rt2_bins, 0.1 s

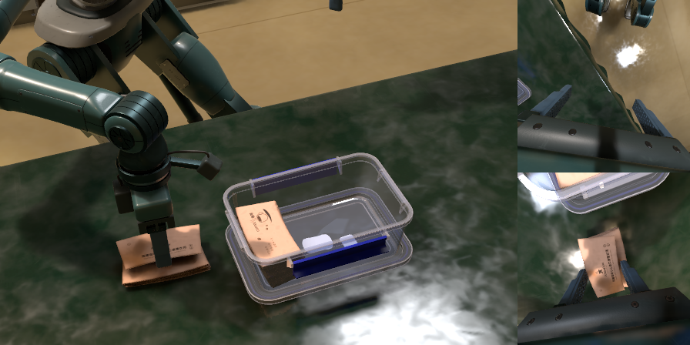R 414 -537 39, -1 0 -100, 67 -74 -1, 60. L 480 -20 191, 0 0 -100, 0 100 0, 110. Camera 923 -1105 801, -39 65 -66, 88 47 -6

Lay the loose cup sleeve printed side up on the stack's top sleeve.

0 129 127 127 128 128 128 123 128 128 128 128 128 128 0
